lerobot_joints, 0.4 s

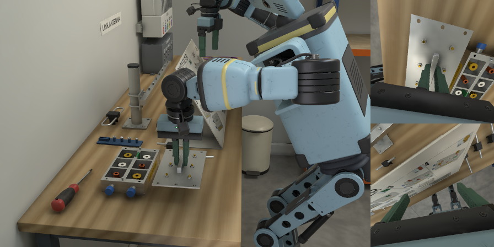R joints 143 4 -79 92 -64 101 -87, 379 52 1134, 0 0 -100, 0 -100 0, 110. L joints 86 123 -63 122 -75 80 -70, 246 560 965, 0 -2 -100, 95 30 0, 11. Torso joints 391. Base. Camera -149 1353 1468, 40 -82 -41, -90 -43 -1
{"right_j1.pos": 143.3, "right_j2.pos": 4.3, "right_j3.pos": -78.6, "right_j4.pos": 92.0, "right_j5.pos": -63.9, "right_j6.pos": 101.3, "right_j7.pos": -87.2, "right_grip.pos": 100, "left_j1.pos": 86.2, "left_j2.pos": 123.0, "left_j3.pos": -63.3, "left_j4.pos": 122.4, "left_j5.pos": -75.3, "left_j6.pos": 80.1, "left_j7.pos": -70.4, "left_grip.pos": 10, "t1.pos": 390.6, "forward.pos": 0.0, "left.pos": 0.0, "turn_left.pos": 0.0}

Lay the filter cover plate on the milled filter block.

{"right_j1.pos": 143.3, "right_j2.pos": 4.4, "right_j3.pos": -78.6, "right_j4.pos": 92.2, "right_j5.pos": -63.9, "right_j6.pos": 101.2, "right_j7.pos": -87.1, "right_grip.pos": 100, "left_j1.pos": 81.1, "left_j2.pos": 106.4, "left_j3.pos": -52.3, "left_j4.pos": 113.6, "left_j5.pos": -79.7, "left_j6.pos": 87.3, "left_j7.pos": -63.1, "left_grip.pos": 0, "t1.pos": 390.8, "forward.pos": -0.1, "left.pos": 0.0, "turn_left.pos": 0.0}
